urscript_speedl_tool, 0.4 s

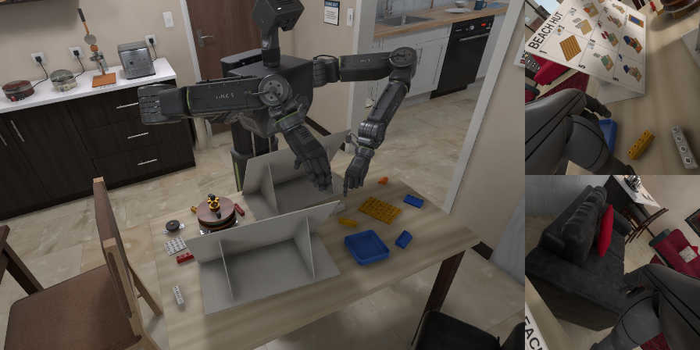R 79 417 588, 0 100 0, 62 0 -78, 81, tips 13 -10 103, 18 89 104, 3 90 105, -11 90 102, -24 88 86. L 253 678 861, 1 100 0, 62 0 78, 54, tips 13 6 105, 13 -84 105, 5 -37 63, -8 -33 56, -18 -33 50. Base. Camera 817, -5 57 82, 100 8 0

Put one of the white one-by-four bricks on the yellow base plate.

speedl(in_tool([0.000, 0.000, 0.000, 0.00, 0.00, 0.00]), a=5) # right
rq_move(0) # right
set_thumb([0.000, 0.000, 0.000]) # right
set_index([0.000, 0.000, 0.000]) # right
set_middle([0.000, 0.000, 0.000]) # right
set_ring([0.000, 0.000, 0.000]) # right
set_little([0.000, 0.000, 0.000]) # right
speedl(in_tool([0.094, -0.027, 0.118, 0.02, 0.01, 0.67]), a=5) # left
rq_move(84) # left
set_thumb([0.000, 0.000, 0.000]) # left
set_index([0.000, 0.000, 0.000]) # left
set_middle([0.000, 0.000, 0.000]) # left
set_ring([0.000, 0.000, 0.000]) # left
set_little([0.000, 0.000, 0.000]) # left
set_base([0.000, 0.000, 0.000])
